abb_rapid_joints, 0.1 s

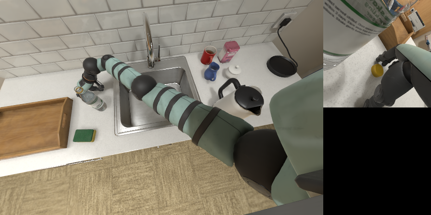R joints 53 63 25 -55 -50 -22, 556 -462 12, 7 -20 -98, 94 33 1, 96, tips 15 -12 123, 26 106 124, 5 106 125, -16 106 122, -40 102 103. Torso joints 264. Base. Camera 190 -56 614, -7 -36 -93, -98 18 0
MoveAbsJ [52.9,63.3,25.0,-55.2,-50.1,-21.6], vmax, fine, tool0;
g_MoveTo 96.0;
Set_thumb [15.0,-12.1,123.1];
Set_index [26.0,105.8,124.3];
Set_middle [5.0,106.3,125.3];
Set_ring [-16.1,106.2,121.7];
Set_little [-39.7,102.0,103.2];
Set_torso [263.8];
Set_base [0.0,0.0,0.0];

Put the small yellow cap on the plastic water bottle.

MoveAbsJ [52.8,63.5,24.8,-54.9,-50.5,-21.8], vmax, fine, tool0;
Set_thumb [15.0,-10.0,124.1];
Set_index [26.0,103.8,125.3];
Set_middle [5.0,104.3,125.3];
Set_ring [-16.1,104.2,121.7];
Set_little [-39.7,101.0,104.2];
